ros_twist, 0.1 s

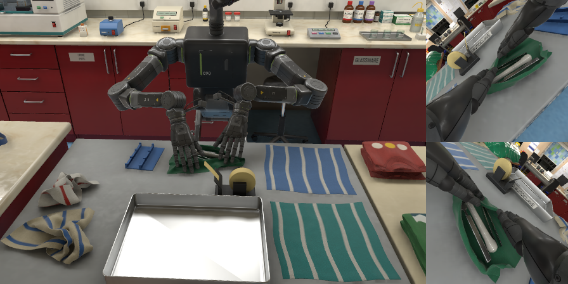R 589 -72 791, -2 7 -100, 95 32 0, 29, tips 56 104 74, 27 143 97, 4 153 102, -18 145 97, -40 123 85. L 540 75 803, -2 -6 -100, -97 23 0, 29, tips 56 -104 74, 27 -143 97, 4 -152 104, -18 -144 98, -40 -123 85. Base. Camera 1700 85 1520, -86 -5 -51, -6 100 0

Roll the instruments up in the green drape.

right_twist: {linear: {x: 0.000, y: 0.000, z: 0.000}, angular: {x: 0.00, y: 0.00, z: 0.00}}
right_gripper: {position: 0.029}
right_thumb: {thumb_x: 0.000, thumb_y: 0.000, thumb_z: 0.000}
right_index: {index_x: 0.000, index_y: 0.000, index_z: 0.000}
right_middle: {middle_x: 0.000, middle_y: 0.000, middle_z: 0.000}
right_ring: {ring_x: 0.000, ring_y: 0.000, ring_z: 0.000}
right_little: {little_x: 0.000, little_y: 0.000, little_z: 0.000}
left_twist: {linear: {x: 0.032, y: 0.000, z: -0.013}, angular: {x: -0.02, y: -0.05, z: 0.00}}
left_gripper: {position: 0.028}
left_thumb: {thumb_x: 0.000, thumb_y: 0.000, thumb_z: 0.000}
left_index: {index_x: 0.000, index_y: 0.000, index_z: 0.000}
left_middle: {middle_x: 0.001, middle_y: -0.012, middle_z: -0.010}
left_ring: {ring_x: 0.000, ring_y: 0.000, ring_z: 0.000}
left_little: {little_x: 0.000, little_y: 0.000, little_z: 0.000}
cmd_vel: {linear: {x: 0.000, y: 0.000}, angular: {z: 0.00}}
